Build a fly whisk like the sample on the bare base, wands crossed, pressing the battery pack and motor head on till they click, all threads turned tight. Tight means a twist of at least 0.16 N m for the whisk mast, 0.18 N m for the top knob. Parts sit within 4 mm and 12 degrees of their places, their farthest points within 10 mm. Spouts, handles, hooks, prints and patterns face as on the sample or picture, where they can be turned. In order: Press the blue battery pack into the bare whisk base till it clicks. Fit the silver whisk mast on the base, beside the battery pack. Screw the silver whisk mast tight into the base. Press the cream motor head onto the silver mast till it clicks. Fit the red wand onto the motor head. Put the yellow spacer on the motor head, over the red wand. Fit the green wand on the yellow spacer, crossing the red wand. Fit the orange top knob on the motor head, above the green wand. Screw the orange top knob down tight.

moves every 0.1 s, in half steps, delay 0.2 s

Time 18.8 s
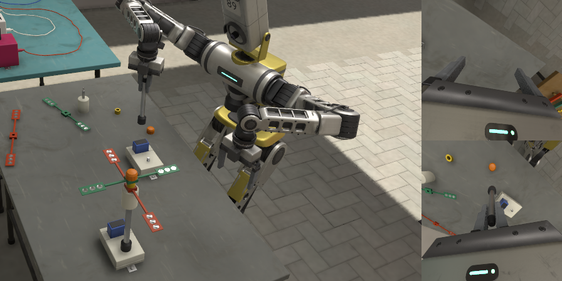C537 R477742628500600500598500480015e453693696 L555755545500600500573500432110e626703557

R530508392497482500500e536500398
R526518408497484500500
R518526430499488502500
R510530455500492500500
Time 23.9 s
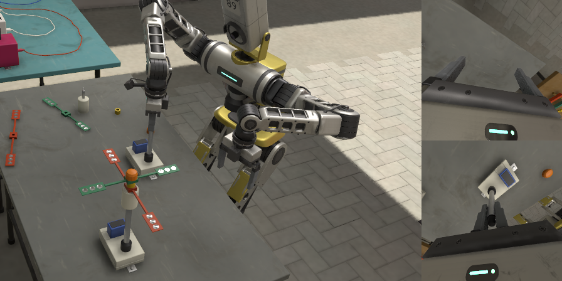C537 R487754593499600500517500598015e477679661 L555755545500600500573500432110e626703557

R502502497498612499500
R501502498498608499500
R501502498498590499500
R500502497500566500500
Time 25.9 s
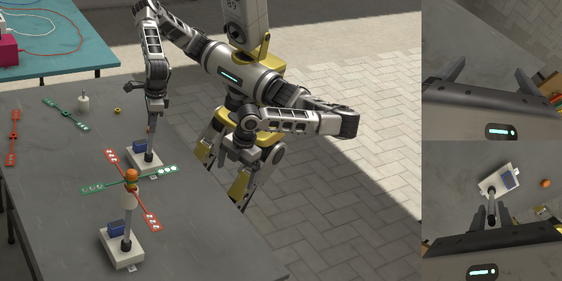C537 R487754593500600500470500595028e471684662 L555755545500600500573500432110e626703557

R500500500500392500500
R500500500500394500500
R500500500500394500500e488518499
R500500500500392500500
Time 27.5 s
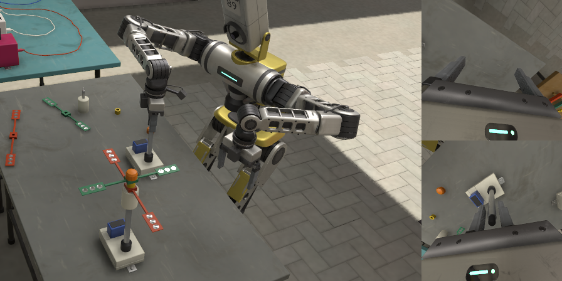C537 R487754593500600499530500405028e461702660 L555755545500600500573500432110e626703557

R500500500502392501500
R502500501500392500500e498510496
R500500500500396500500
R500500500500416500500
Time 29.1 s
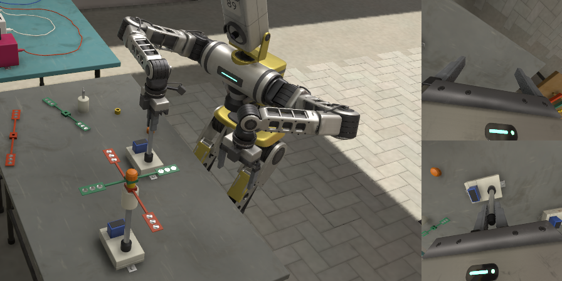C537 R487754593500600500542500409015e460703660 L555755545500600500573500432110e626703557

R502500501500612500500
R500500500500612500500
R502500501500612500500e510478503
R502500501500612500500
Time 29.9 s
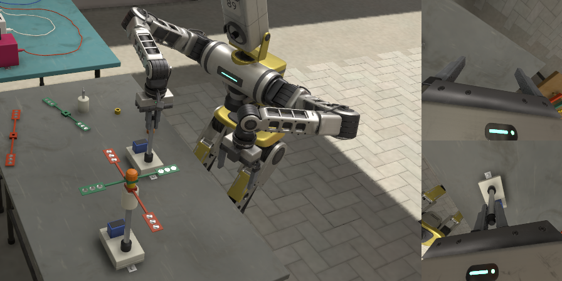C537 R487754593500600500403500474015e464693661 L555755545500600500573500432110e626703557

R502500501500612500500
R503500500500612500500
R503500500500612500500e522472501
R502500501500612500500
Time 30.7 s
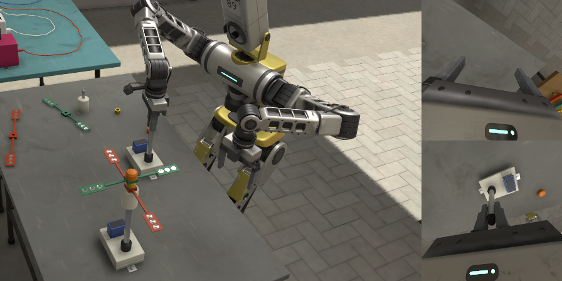C537 R487754593500600500471500596015e471684662 L555755545500600500573500432110e626703557

R502500501500610500500e534472497
R503500500500612500500
R503500500500608500500
R502500501500590500500
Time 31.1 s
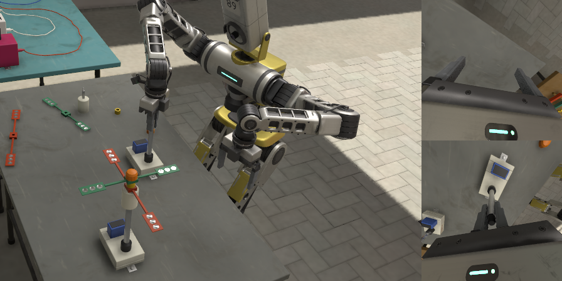C537 R487754593500600500550500587015e477679662 L555755545500600500573500432110e626703557

R502500501500566500500
R502500501500534500500
R503500500500512500500
hold
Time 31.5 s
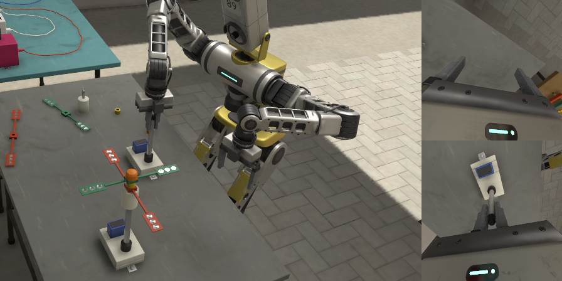C537 R487754593500600500593500538015e483674661 L555755545500600500573500432110e626703557

hold
R502500501500476500513
R502500501500448500500
R500500500500420500500
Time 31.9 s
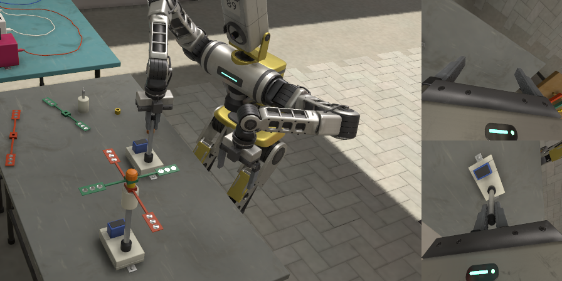C537 R487754593500600500595500532015e484674661 L555755545500600500573500432110e626703557

R498500499500400500500
R498500499500390500500
R500500500500388500500
R500500500500388500500
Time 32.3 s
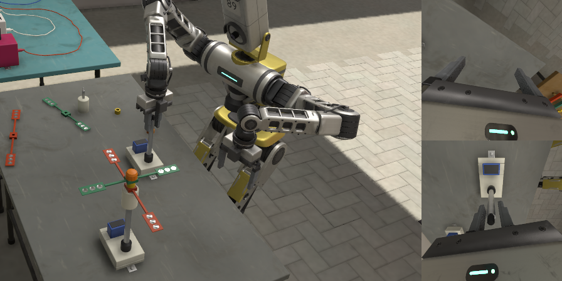C537 R488754593500600500565500576028e478678662 L555755545500600500573500432110e626703557

R500500500500388500500
R498500499500388500500e480520501
R500500500500388500500
R500500500500390500500
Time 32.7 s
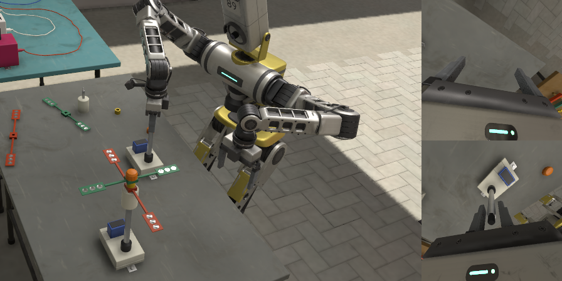C537 R488754593500600500479500598028e471684662 L555755545500600500573500432110e626703557

R500502500500390500500
R500500500500388500500
R500500500500388500500
R500500500500388500500e486522500
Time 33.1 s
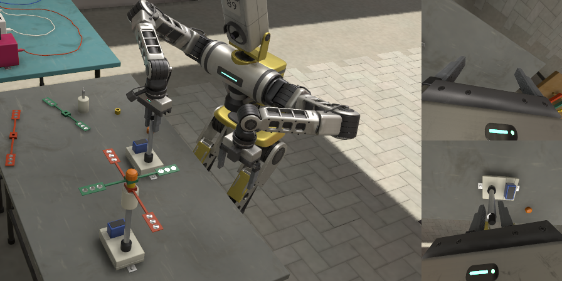C537 R488754593500600500420500560028e468688662 L555755545500600500573500432110e626703557

R500500500500388500500
R500500500500388500500
R500500500500388500500e489518502
R500500500500388500500
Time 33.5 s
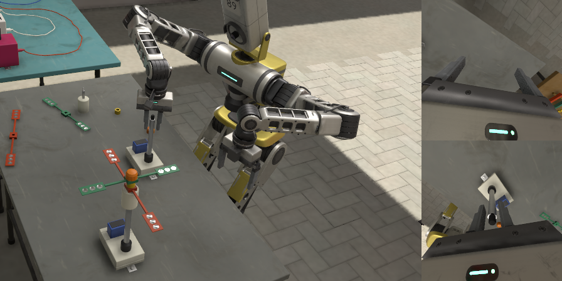C537 R488754593500600500404500472028e464695661 L555755545500600500573500432110e626703557

R500500500500388500500
R500502500501388498500
R500502500500388500500
R501500498500388500500e495514497
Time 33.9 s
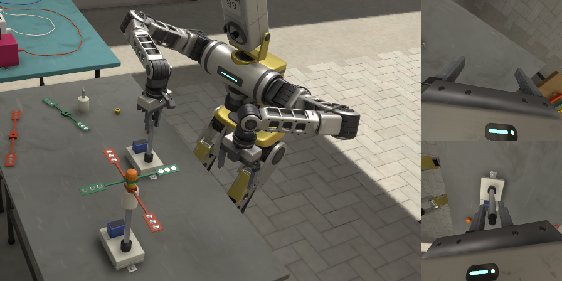C537 R487754593500600500455500411028e462699661 L555755545500600500573500432110e626703557

R500498500500388500500
R500500500500388500500
R500502500500390500500
R500500500500390500500
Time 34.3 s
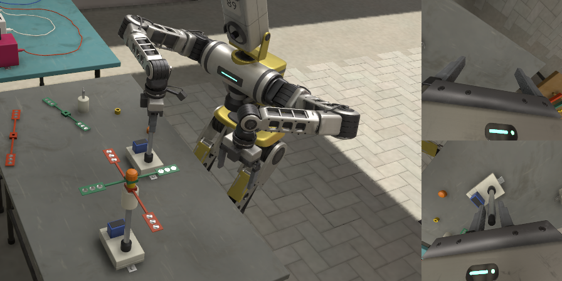C537 R488754593500600500525500403028e461702660 L555755545500600500573500432110e626703557

R500500500500388500500e498508499
R500500500500388500500
R500500500500392500500
R500500500500410500500
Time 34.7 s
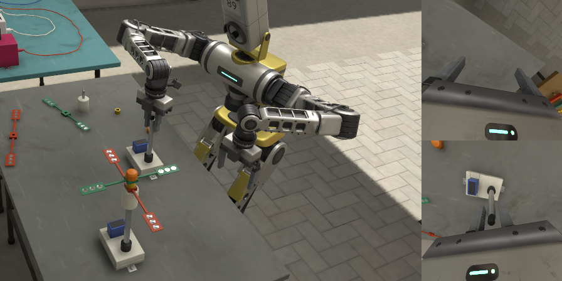C537 R487754593500600500592500461028e460706660 L555755545500600500573500432110e626703557

R500500500500438500472
R500500500502488501500
R500500500500534500500
R502500501500574500500
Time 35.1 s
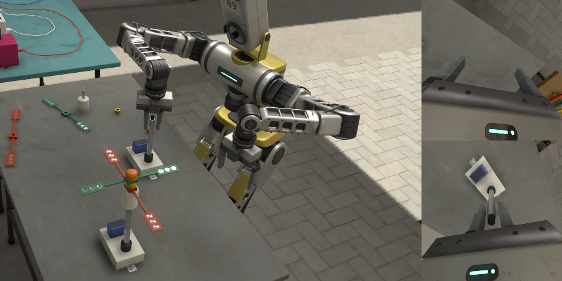C537 R488754593500600500599500514020e459708659 L555755545500600500573500432110e626703557

R501500498500600500500
R500500500500610500500e505480503
R500500500500610500500
R502500501500610500500
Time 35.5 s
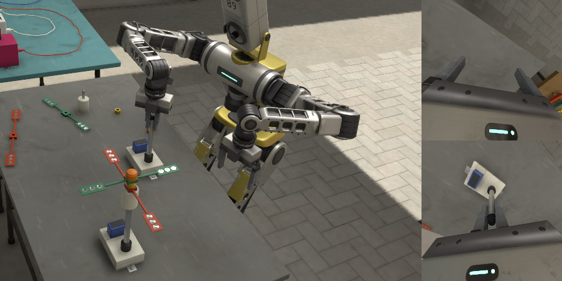C537 R487754593500600500591500459015e460705660 L555755545500600500573500432110e626703557

R502500501500612500500
R500500500500612500500
R500500500500610500500e509478501
R500500500500610500500
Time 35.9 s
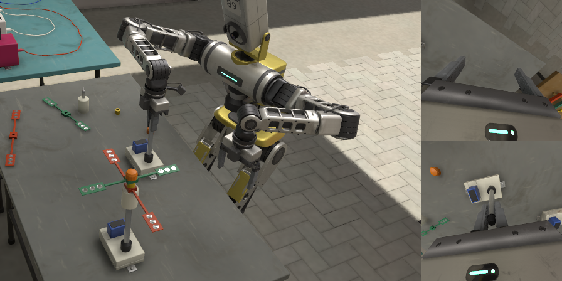C537 R487754593500600499543500410015e460703660 L555755545500600500573500432110e626703557

R502500501500612500500
R502500501500612500500
R502500501501610498500
R502500501501610498500e510476503
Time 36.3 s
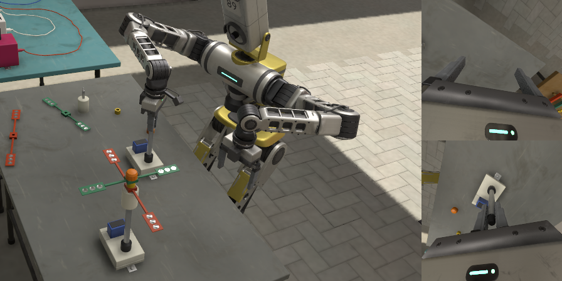C537 R487754593500600500464499407015e462699661 L555755545500600500573500432110e626703557

R502500501500612500500
R502500501500612500500
R502500501500610500500
R502500501500610500500
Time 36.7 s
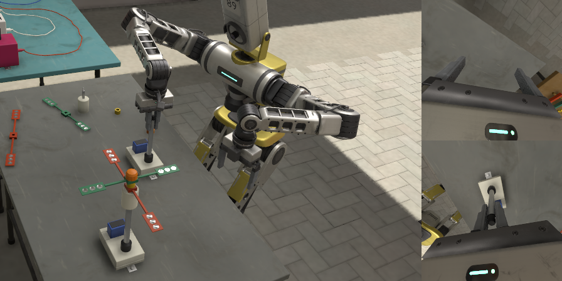C537 R487754593500600500407500462015e464694661 L555755545500600500573500432110e626703557

R502500501500612500500e518474503
R502500501500612500500
R503500500500610500500
R502500501500610500500
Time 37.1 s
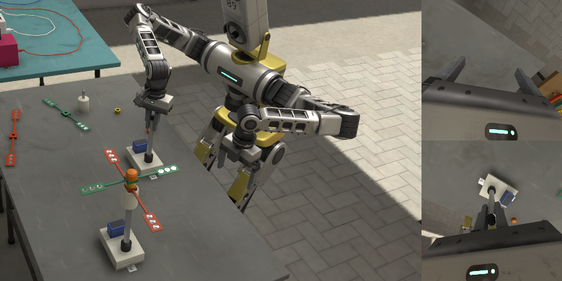C537 R487754593500600500409500542015e466690662 L555755545500600500573500432110e626703557

R502500501500610500500
R503500500500612500500e524470500
R503500500500612500500
R503500500500610500500
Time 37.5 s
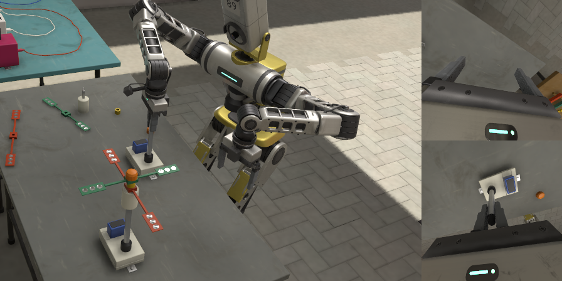C537 R487754593500600500467500595015e470685662 L555755545500600500573500432110e626703557

R503500500500610500500
R503500500500610500500
R502500501500608500500
R503500500500588500500
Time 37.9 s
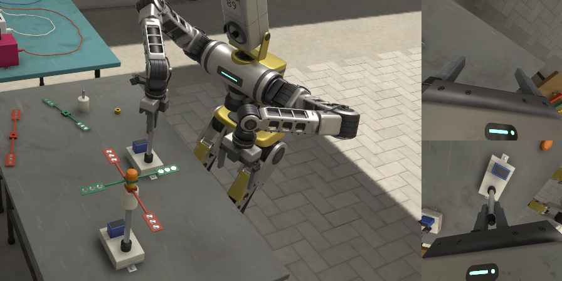C537 R487754593500600500546500589015e476680662 L555755545500600500573500432110e626703557

R503500500500564500500
R503500500500534500500
R503500500500512500500
hold
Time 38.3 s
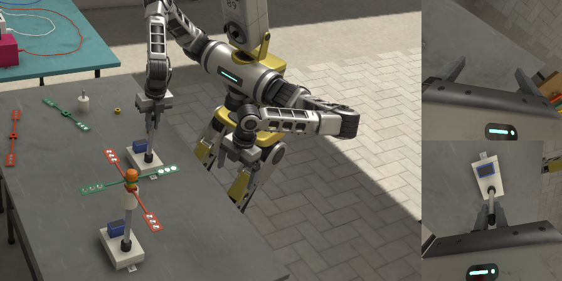C537 R487754593500600500590500543015e481676661 L555755545500600500573500432110e626703557

hold
R502500501500476500513e500502500
R502500501500450500500
R501500498500420500500
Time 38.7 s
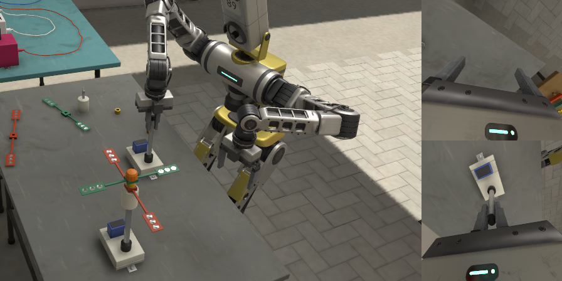C537 R487754593500600500593500537015e481675661 L555755545500600500573500432110e626703557

R498500499500400500500
R498500499500392500500
R500500500500390500500
R500500500500388500500
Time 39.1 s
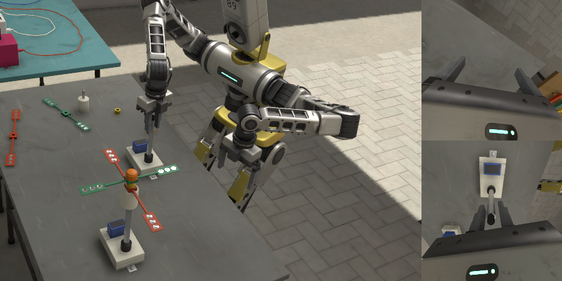C537 R488754593500600500553500585028e476680662 L555755545500600500573500432110e626703557

R500500500500388500500
R500500500500390500500
R500500500500390500500e482520502
R500500500500390500500
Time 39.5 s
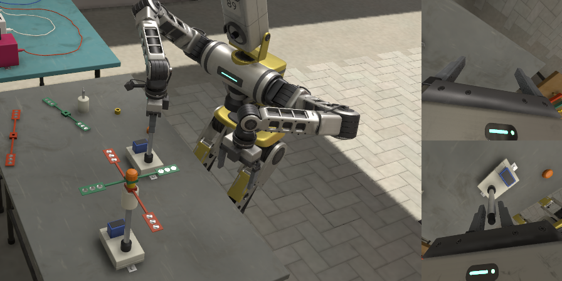C537 R488754593500600500485500599028e471684662 L555755545500600500573500432110e626703557

R500500500500390500500
R500502500500390500500
R498500499498388499500
R500500500500388500500
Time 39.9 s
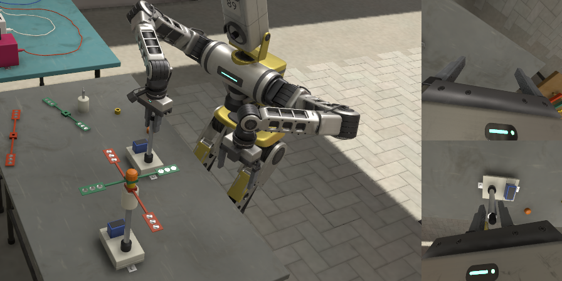C537 R488754593500600500418500557028e467689661 L555755545500600500573500432110e626703557

R500500500500390500500e490518497
R500500500500390500500
R499500502500390500500
R500502500500388500500
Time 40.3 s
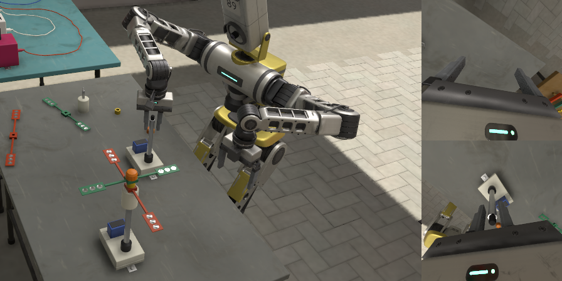C537 R488754593500600500405500470028e463695661 L555755545500600500573500432110e626703557

R500502500500388500500
R500500500500390500500e494514498
R502500501500390500500
R500500500500388500500
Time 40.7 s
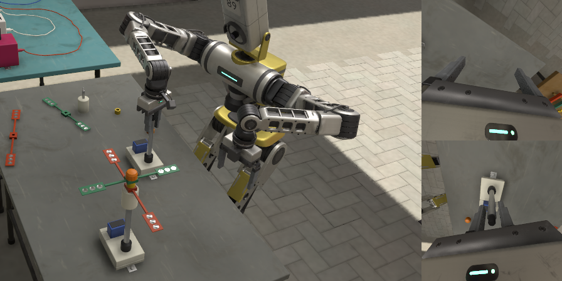C537 R487754593500600500448500415028e462699661 L555755545500600500573500432110e626703557

R500500500500388500500
R500500500500390500500
R500500500500390500500e498512496
R500500500500390500500
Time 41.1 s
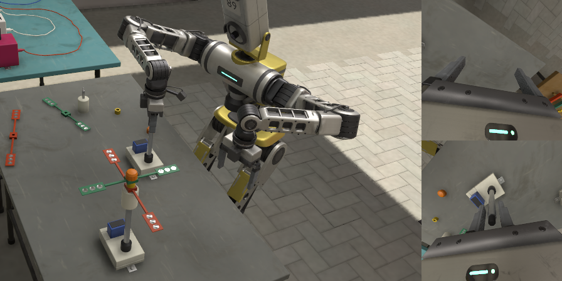C537 R487754593500600500526500403028e460703660 L555755545500600500573500432110e626703557

R500500500500388500500
R500500500500388500500
R500500500500394500500
R500500500500412500500
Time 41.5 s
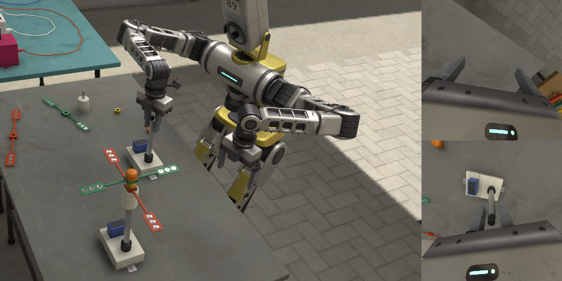C537 R488754593500600500588500452028e459706660 L555755545500600500573500432110e626703557

R500502500500438500472e501500498
R500500500500486500500
R502500501500534500500
R500500500500572500500
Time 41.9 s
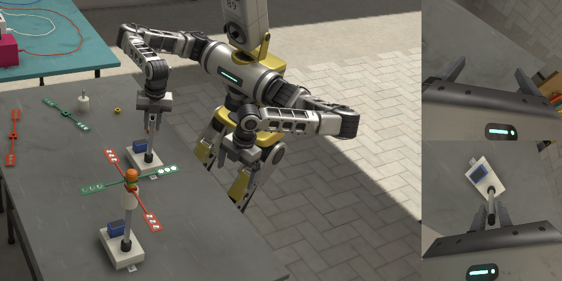C537 R487754593500600500599500514015e459708659 L555755545500600500573500432110e626703557

R500500500502594501500
R500500500502604501500
R502500501500606500500
R502500501500608500500e506480502
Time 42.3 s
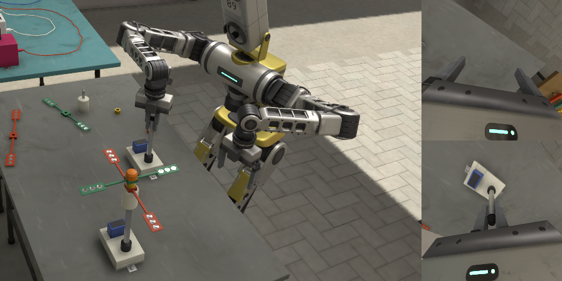C537 R487754593500600500596500471015e459707659 L555755545500600500573500432110e626703557

R500500500500608500500
R500500500500606500500
R500500500500606500500
R502500501500606500500
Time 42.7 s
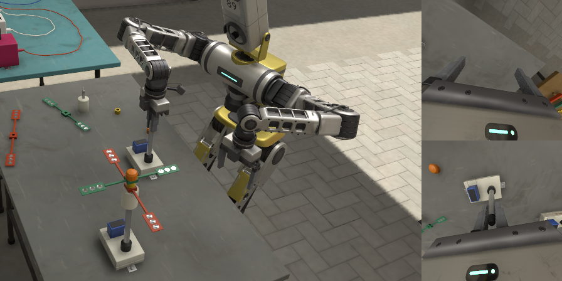C537 R487754593500600499547499412015e460703660 L555755545500600500573500432110e626703557

R502500501500608500500e509478501
R502500501501608498500
R502500501501606498500
R502500501501606498500
